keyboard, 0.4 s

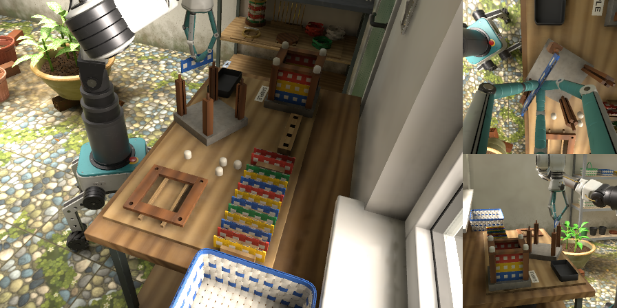R -78 485 968, -2 100 3, 67 3 -74, 0, tips 0 -8 199, 5 4 198, -4 4 199. Base. Camera 1481, 3 67 75, 100 -5 0

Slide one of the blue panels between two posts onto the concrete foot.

> d1 f9 z6
